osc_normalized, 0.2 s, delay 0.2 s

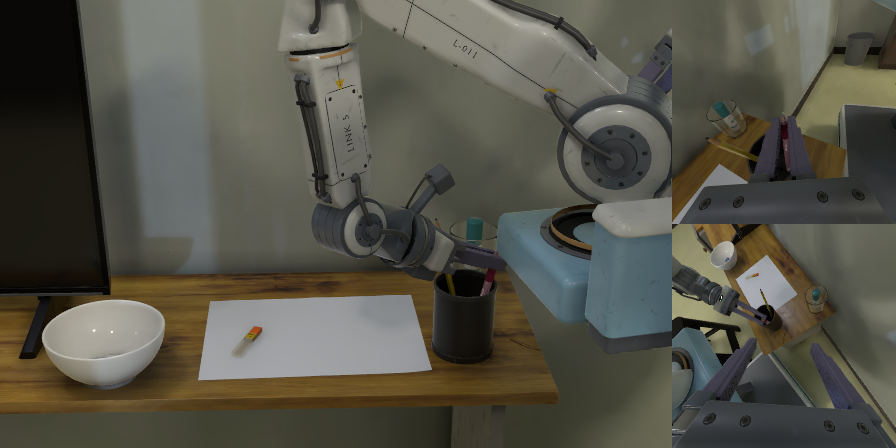R 518 52 760, 18 55 -82, 67 -67 -31, 80. L 500 214 600, 34 -84 -43, -94 -34 -8, 10. Camera -485 627 1105, 90 -19 -40, -21 -98 -1

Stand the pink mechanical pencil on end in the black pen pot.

[0.000, 0.000, 0.000, 0.000, 0.000, 0.000, -1.00, -0.006, 0.004, -0.006, -0.030, -0.030, -0.011, 0.81]
